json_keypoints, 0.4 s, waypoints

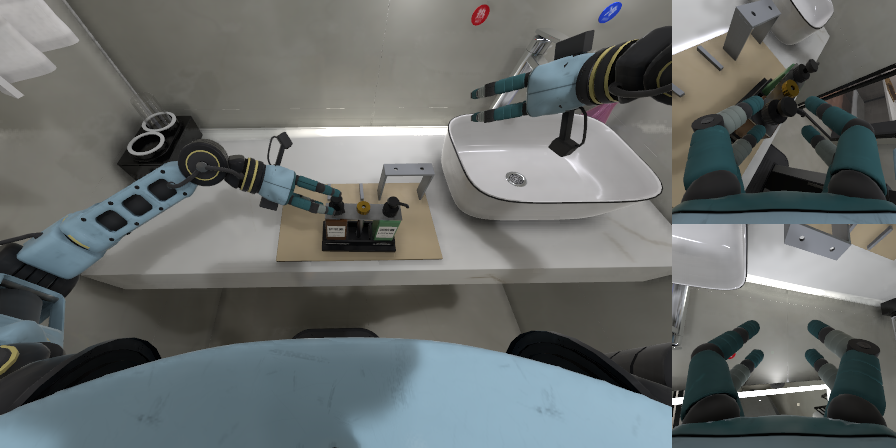R 499 -287 331, 73 24 -64, -31 95 -1, 49, tips 19 -33 131, 19 32 131, -19 33 131, -19 -32 131. L 399 16 187, 4 -85 -52, -67 -41 62, 42, tips 19 29 131, 19 -29 131, -19 -30 131, -19 29 131. Camera 119 -2 563, 50 -1 -86, -2 -100 0
{"right": {"points": [412.1, -315.0, 408.0, 510.3, -319.5, 330.9, 488.6, -253.9, 330.4], "thumb": [18.6, -32.9, 131.1], "index": [18.6, 32.4, 130.9], "middle": [-18.6, 32.8, 130.9], "ring": [-18.6, -32.1, 130.5]}, "left": {"points": [394.0, 118.0, 249.3, 377.6, 3.1, 205.7, 419.5, 28.4, 167.5], "thumb": [18.7, 29.4, 130.9], "index": [18.6, -28.9, 131.0], "middle": [-18.6, -29.5, 131.0], "ring": [-18.6, 28.8, 130.7]}}

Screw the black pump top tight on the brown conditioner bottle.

{"right": {"points": [412.4, -315.2, 407.8, 510.7, -319.8, 330.8, 488.8, -253.8, 330.3], "thumb": [18.5, -33.5, 131.2], "middle": [-18.6, 33.2, 131.0], "ring": [-18.6, -32.5, 130.5]}, "left": {"points": [396.7, 78.9, 291.8, 396.7, -16.0, 212.5, 404.0, 32.1, 177.6], "thumb": [18.7, 28.4, 130.9], "index": [18.6, -26.9, 131.1], "middle": [-18.6, -27.0, 131.0], "ring": [-18.6, 27.7, 130.9]}}
